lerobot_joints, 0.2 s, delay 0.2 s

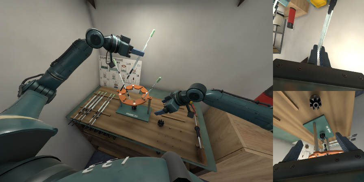R joints 78 32 -88 101 83 -53 -9, 479 7 935, 16 55 -82, -97 26 -1, 96. L joints 65 53 -39 107 85 -56 -1, 556 159 1195, 63 -68 -38, 73 68 0, 8. Torso joints 405. Base. Head 19 40. Camera 110 28 1342, 72 25 -64, 33 -95 0
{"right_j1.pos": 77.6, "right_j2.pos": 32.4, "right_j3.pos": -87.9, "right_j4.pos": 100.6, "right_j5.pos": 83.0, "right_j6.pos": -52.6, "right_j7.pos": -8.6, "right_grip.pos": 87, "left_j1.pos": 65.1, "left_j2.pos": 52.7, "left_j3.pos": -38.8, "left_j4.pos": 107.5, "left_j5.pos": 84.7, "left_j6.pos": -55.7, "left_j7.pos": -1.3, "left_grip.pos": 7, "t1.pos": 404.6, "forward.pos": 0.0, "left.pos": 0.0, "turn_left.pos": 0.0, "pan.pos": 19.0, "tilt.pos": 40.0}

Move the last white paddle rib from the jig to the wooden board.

{"right_j1.pos": 77.6, "right_j2.pos": 32.4, "right_j3.pos": -87.8, "right_j4.pos": 100.6, "right_j5.pos": 83.0, "right_j6.pos": -52.6, "right_j7.pos": -8.5, "right_grip.pos": 87, "left_j1.pos": 62.7, "left_j2.pos": 68.8, "left_j3.pos": -37.5, "left_j4.pos": 118.2, "left_j5.pos": 71.4, "left_j6.pos": -60.6, "left_j7.pos": 22.8, "left_grip.pos": 0, "t1.pos": 404.4, "forward.pos": -0.1, "left.pos": 0.1, "turn_left.pos": 0.0, "pan.pos": 19.0, "tilt.pos": 40.0}
